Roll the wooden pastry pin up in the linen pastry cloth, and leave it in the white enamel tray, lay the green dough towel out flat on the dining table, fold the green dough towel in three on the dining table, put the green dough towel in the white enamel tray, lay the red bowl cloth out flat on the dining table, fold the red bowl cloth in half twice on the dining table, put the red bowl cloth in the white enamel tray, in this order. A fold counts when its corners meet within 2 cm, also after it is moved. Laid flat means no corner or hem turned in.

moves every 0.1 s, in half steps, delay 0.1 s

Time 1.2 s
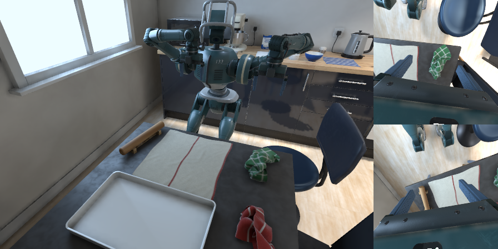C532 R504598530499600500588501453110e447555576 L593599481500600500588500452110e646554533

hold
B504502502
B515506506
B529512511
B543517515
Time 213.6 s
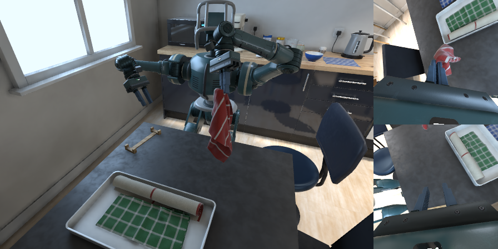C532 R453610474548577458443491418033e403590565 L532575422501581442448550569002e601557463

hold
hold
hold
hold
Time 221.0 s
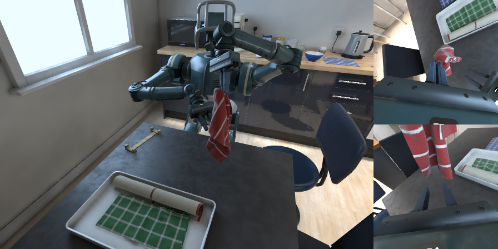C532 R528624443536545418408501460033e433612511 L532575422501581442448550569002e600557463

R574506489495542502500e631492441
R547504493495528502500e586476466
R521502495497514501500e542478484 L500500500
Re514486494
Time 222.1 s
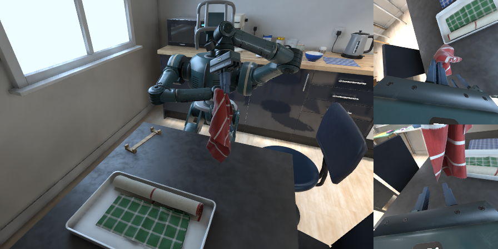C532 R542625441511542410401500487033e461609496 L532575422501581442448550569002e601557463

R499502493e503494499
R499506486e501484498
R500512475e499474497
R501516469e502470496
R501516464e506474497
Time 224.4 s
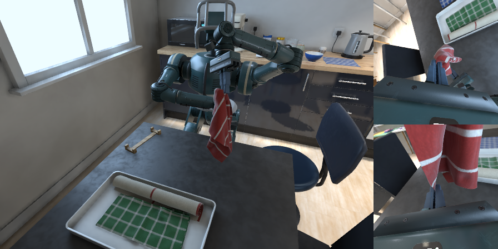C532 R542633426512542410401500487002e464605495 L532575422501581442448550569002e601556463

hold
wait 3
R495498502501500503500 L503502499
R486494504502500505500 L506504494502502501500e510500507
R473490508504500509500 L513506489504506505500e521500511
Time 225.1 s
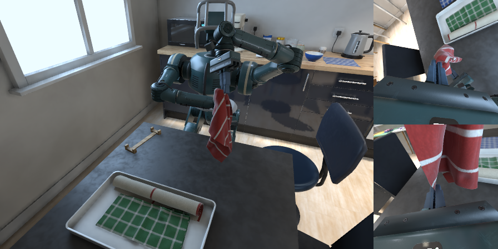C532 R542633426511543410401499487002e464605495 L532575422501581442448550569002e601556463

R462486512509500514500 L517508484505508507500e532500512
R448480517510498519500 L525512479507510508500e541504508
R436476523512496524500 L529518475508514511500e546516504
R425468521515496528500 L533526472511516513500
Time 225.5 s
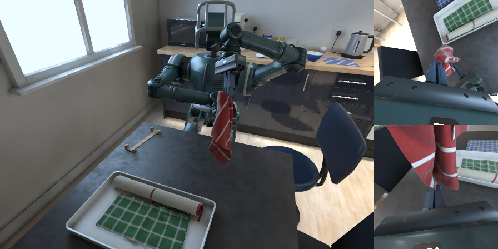C532 R535630428508548413401491486002e458600497 L535577419495583445450546573002e607557465

R422462522518496530500 L533532472510516515500
R422454520519496533500 L530538473510518515500e551530507
R424452516521494534500 L526542477509520516500e548524512
R426444511521494534500 L519548481511520517500e547522514
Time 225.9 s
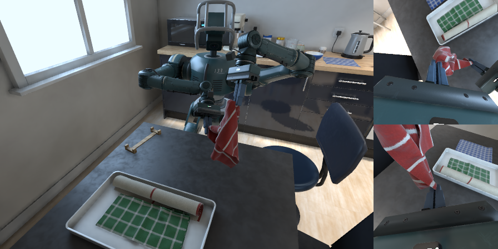C532 R519622433499558419406472481002e448589501 L542583413480586453455535582002e618563465

R430440508522492532500 L514554482510520519500e542524511
R434436505523492533500 L506560489508520518500e536528508
R437436503523490533500 L497562494508520518500e530528507
R442436499524490535500 L485564499508520520500e522522505
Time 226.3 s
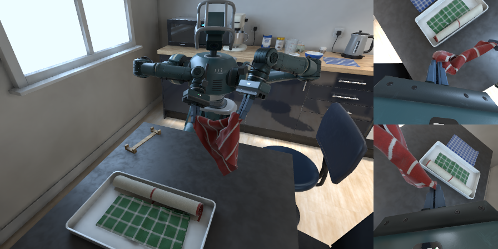C532 R504610435488569428417454470002e443576507 L545594410463585463464523590002e627568468

R446436496525488534500 L473566504507520522500e514516503
R451438494527488535500 L458566511507522522500e505512498
R456442493528488533500 L448564517505522521500e497508494
R461444493526488532500 L439564522504520522500e486504488
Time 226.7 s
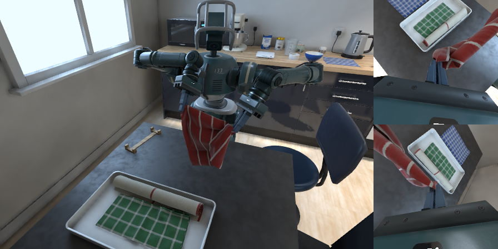C532 R493597435476577440432443454002e445567510 L539608411446580474475514596002e630572468

R467450494525488529500 L436558523504518522500e480498487
R472456494524488527500 L435550524503516520500e474496484
R476464494522490523500 L438542523501514519500e471498482
R481472497517492518500 L448534522501512514500e474500484
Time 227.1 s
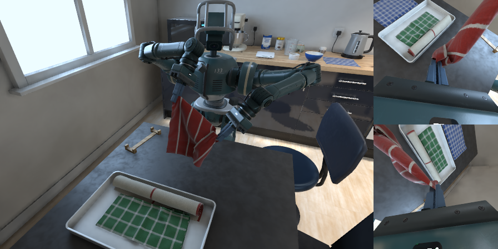C532 R486586433464580453449441437002e453560510 L526620415432571484486508599002e626572466

R488478498513494514500 L459526517501508512500
R492486498509496509500 L473516513501506507500
R496492498505498507500 L485510508500504504500
L492504502
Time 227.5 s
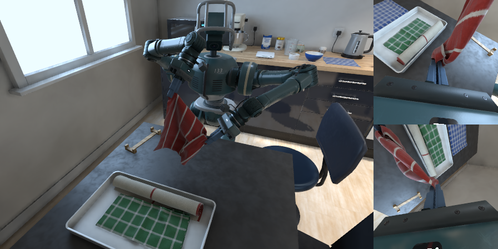C532 R483582433457581460459443429002e458558509 L517626419425565490492507599002e622573463

hold
hold
hold
L500500500500500500514
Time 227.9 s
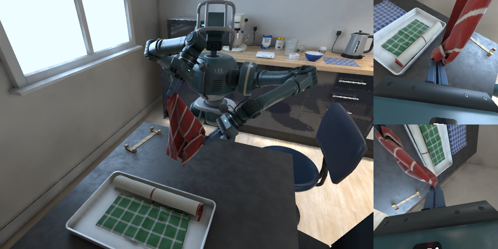C532 R482581433456581460460443428002e459558509 L516626419424564490493507599002e621574462

L500504500
L502508501500500500526
L506504501
L509498500500500500510
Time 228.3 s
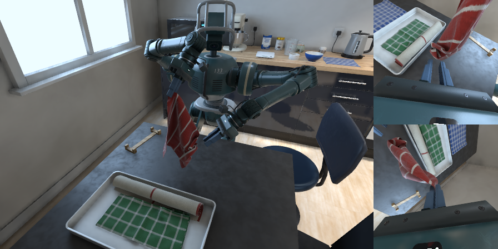C532 R482581433456581460460443429002e459558509 L516627420424564490493507599022e621574462

L513492500
L519490499
L531482496
L546474495
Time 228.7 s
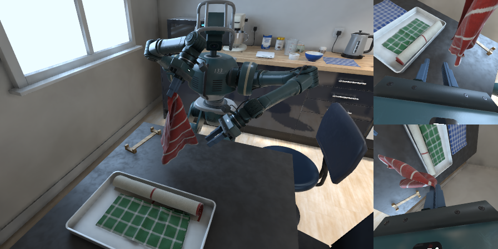C532 R482581433456581460460443429002e459558509 L519626420424564490493507599032e624574463

L556468496
L561468496
L557468494
L551472493
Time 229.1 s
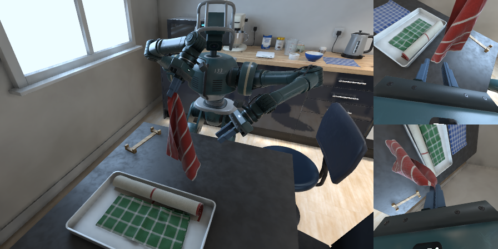C532 R482581433456581460460443429002e459558509 L530620419424564490493507599032e632576468

L539478496
L524486497
L510494498
L503498499
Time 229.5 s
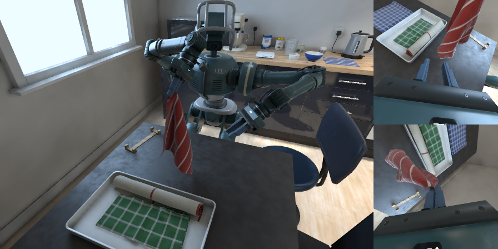C532 R482581433456581460460443429002e459558509 L538615418424564490493507599032e637577472

hold
hold
hold
hold
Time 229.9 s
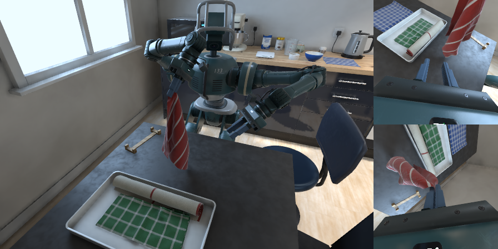C532 R482581433456581460460443429002e459558509 L539615417424564490493507599032e637577472

hold
hold
hold
hold
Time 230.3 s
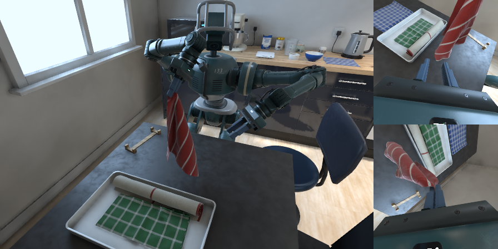C532 R482581433456581460460443429002e459558509 L539615417424564490493507599032e637577472

hold
hold
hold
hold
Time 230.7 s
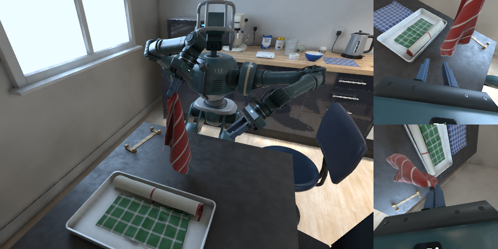C532 R482581433456581460460443429002e459558509 L539615417424564490493507599032e637577472

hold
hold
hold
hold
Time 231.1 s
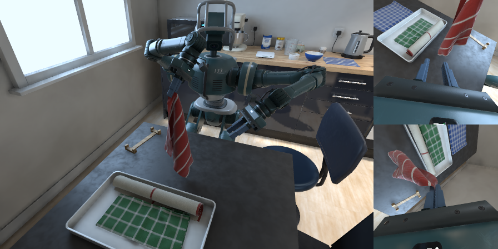C532 R482581433456581460460443429002e459558509 L539615417424564490493507599032e637577472

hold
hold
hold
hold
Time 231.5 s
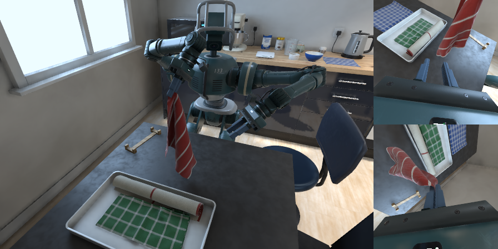C532 R482581433456581460460443429002e459558509 L539615417424564490493507599032e637577472

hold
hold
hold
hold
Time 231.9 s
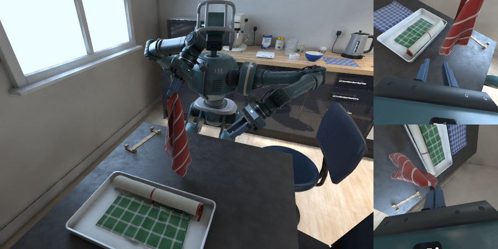C532 R482581433456581460460443429002e459558509 L539615417424564490493507599032e637577472

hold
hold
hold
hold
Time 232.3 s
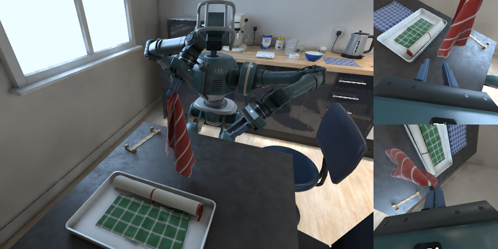C532 R482581433456581460460443429002e459558509 L539615417424564490493507599032e637577472

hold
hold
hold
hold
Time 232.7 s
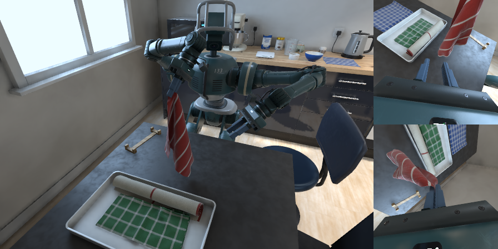C532 R482581433456581460460443429002e459558509 L539615417424564490493507599032e637577472

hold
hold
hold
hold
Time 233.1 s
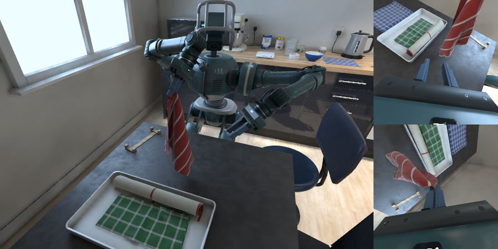C532 R482581433456581460460443429002e459558509 L539615417424564490493507599032e637577472

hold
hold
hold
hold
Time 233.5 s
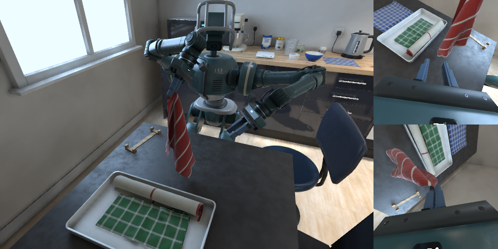C532 R482581433456581460460443429002e459558509 L539615417424564490493507599032e637577472

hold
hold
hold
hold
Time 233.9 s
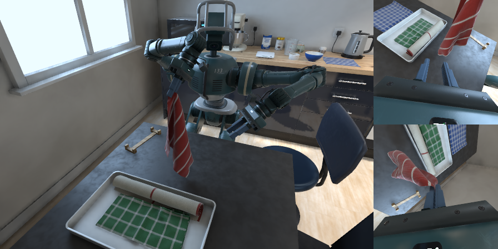C532 R482581433456581460460443429002e459558509 L539615417424564490493507599032e637577472

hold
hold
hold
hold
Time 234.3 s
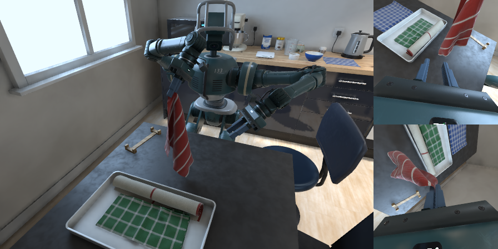C532 R482581433456581460460443429002e459558509 L539615417424564490493507599032e637577472

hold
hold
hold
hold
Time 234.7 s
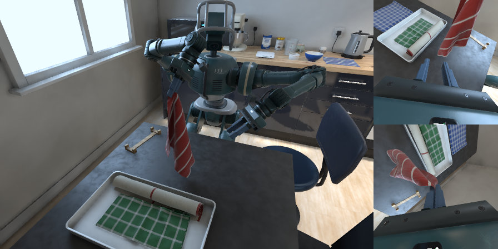C532 R482581433456581460460443429002e459558509 L539615417424564490493507599032e637577472

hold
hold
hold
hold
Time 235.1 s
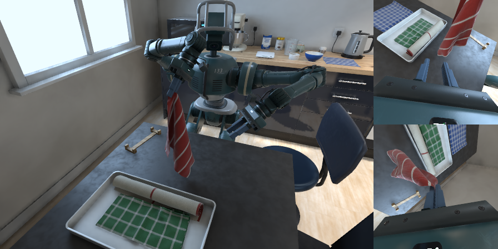C532 R482581433456581460460443429002e459558509 L539615417424564490493507599032e637577472

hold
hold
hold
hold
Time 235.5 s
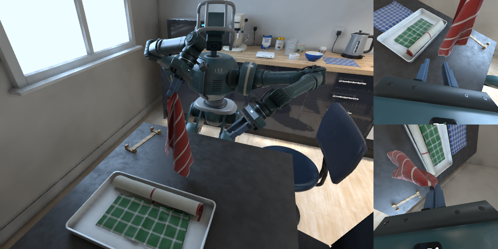C532 R482581433456581460460443429002e459558509 L539615417424564490493507599032e637577472

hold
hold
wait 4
R500498500501496498500 L509500496500496500500
R500496500501490498500 L521500491498492499500
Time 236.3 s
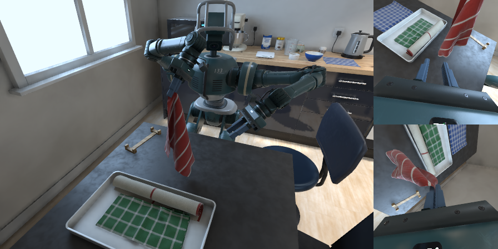C532 R482581433456581460460443429002e459558509 L539615417424564490493507599032e637577472

R501492498500484500500 L540498485496486498500
R504490497500478500500 L556496480495482497500
R504486497500470500500 L575498479496478500500
R505486498500464500500 L586500478495474502500
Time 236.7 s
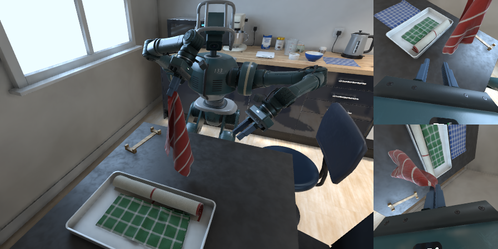C532 R483580432461581456467443425002e457558510 L546615414426565482484509598032e641579476

R505484496500460500500 L589506482497470505500
R507484495500458500500 L582512487498472508500
R507486495500456500500 L565520494500476513500
R507486495500452500500 L543524500502480517500
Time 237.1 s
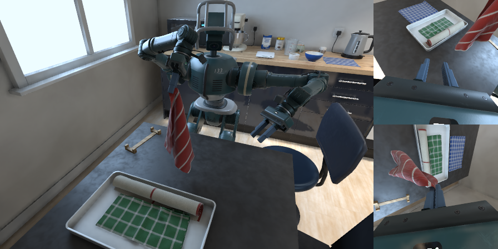C532 R484577432474581447489443418002e450558512 L564615411429561466464511593032e652589486

R507490495500450500500 L519526508504486518500
R507494495500452500500 L496526512504492518500
R507500495500452500500 L471526516504498518500
R506504497500454500500 L451524519503502520500
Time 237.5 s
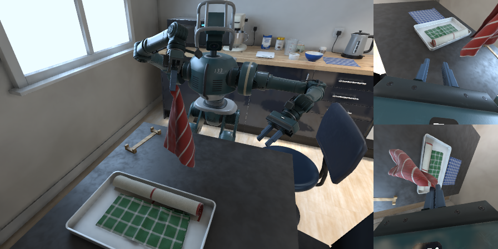C532 R486575431494581441518443420002e444561514 L569620412426553459453504588032e656601493

R507508495500458500500 L431516524502508517500
R507510495500462500500 L416510530500512516500
R507514495500466500500 L405504538498516512500
R505514496501470498500 L401500545497520510500
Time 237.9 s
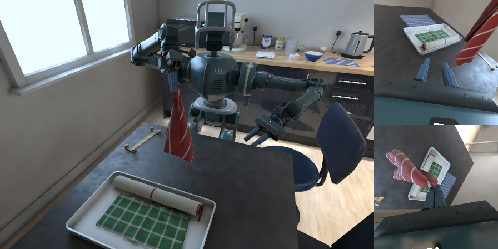C532 R487576430512581442542443429002e440566514 L555624417418543463458496590032e654597490

R504514497500478500500 L404496549497522505500e465460452
R504514497500486500500 L414494547496520503500
R506512497500492500500 L432494543495516502500
R504510497 L450494535494514499500
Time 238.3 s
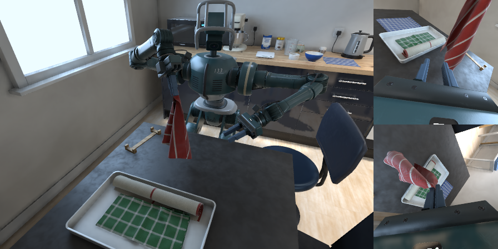C532 R488579429522581445553443437002e438570513 L536624426411539475471496596032e647587480

R503508499 L469496524496510498500
R503506499 L481496515496506498500
L492498507
hold
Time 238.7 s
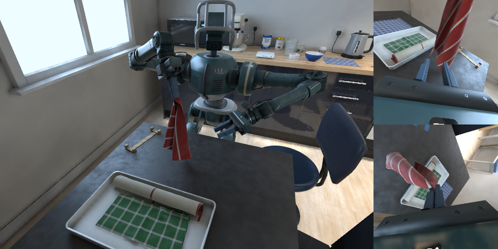C532 R489580429523581446553443437002e438571513 L528623432410539480478500598032e643584476

hold
hold
hold
hold
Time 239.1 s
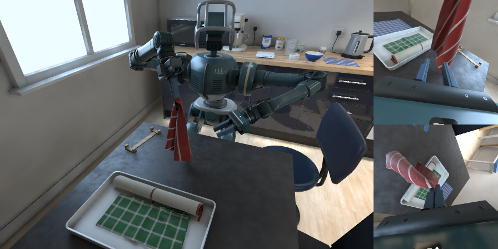C532 R489581429523581446553443437002e438571513 L528623432410539480478500598032e643584476

hold
hold
hold
hold
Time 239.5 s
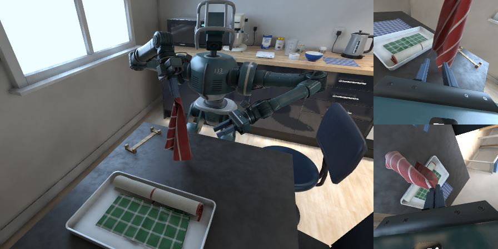C532 R489581429523581446553443437002e438571513 L528623432410539480478500598032e643584476

hold
hold
hold
hold
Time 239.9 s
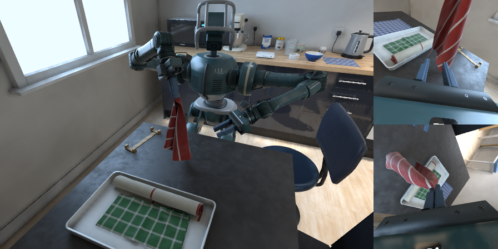C532 R489581429523581446553443437002e438571513 L528623432410539480478500598032e643584476

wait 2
L501500498
L505500496
L511500492500498500500
L516500488500496500500
L520500484498494499500
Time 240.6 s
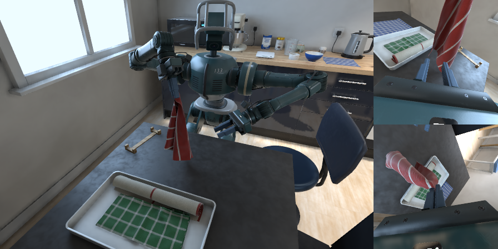C532 R489581429523581446553443437002e438571513 L529623431410539480478500598032e643584476

L527500478498492499500
L533498477498490499500e513496518
L536500474497490501500e513498518
L539500473497488501500e516498522
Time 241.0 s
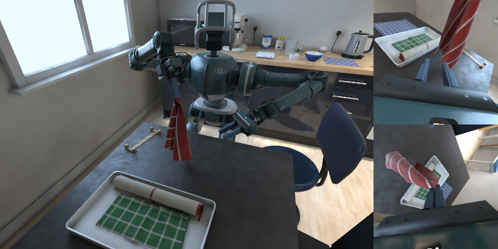C532 R489581429523581446553443437002e438571513 L534623427412539474473501596032e646585479

L545502472499488502500e517504523
L547500471499488502500
L547502471499488502500
L546506473501486503500e517516523
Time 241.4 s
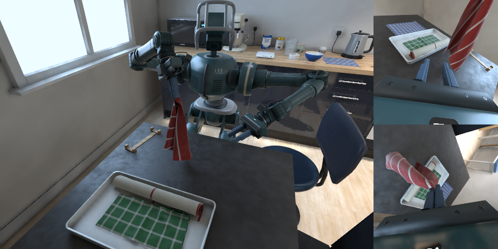C532 R489580429523581446553443437002e438571513 L543623421414538467465502594032e649586484

L545506474502486505500e516516522
L544508476502488505500e517524523
L541512479502490505500e513528518
L533514481502490508500e510534515
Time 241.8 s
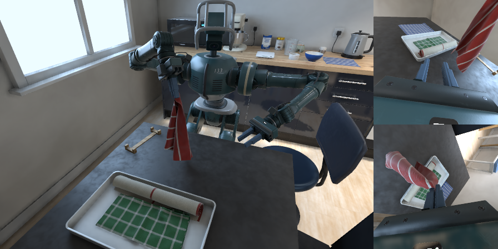C532 R489581429523581446553443437002e438571513 L553624416416535459456500590032e653590489

L525516484502492508500e508534511
Re499498502 L518518487504494509500e505538507
L510522490504496509500e501542503
L499520493503500511500e500542500
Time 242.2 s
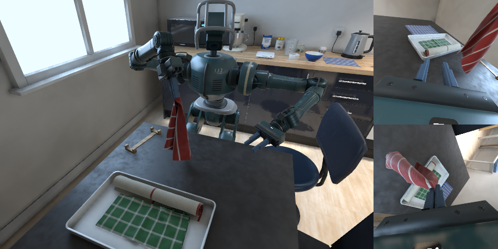C532 R489581429523581446553443437002e438571513 L558628412417531455451495587032e655598491

L489522494503502511500e495540493
L479520498503504511500e490536485
L469520499502506508500e487532482
L460520503503508506500e484530478
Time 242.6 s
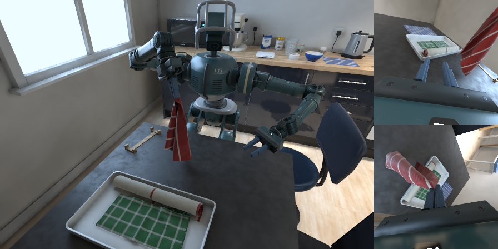C532 R489581429523581446553443437002e438571513 L556632411414526456453490587032e654606490

L453518507502510505500e480528474
L449514507502512505500e477524470
L446512508501514503500e473518465
L444508511499514502500e473512465
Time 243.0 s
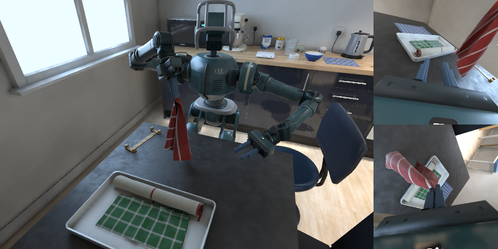C532 R489581429522581446553443437002e438571513 L547635412410522463459486590032e650612485

L445508514498514499500e474508468
L445506514496514498500e474504468
L447504515496516498500e470496463
L450504514496516495500e474492468
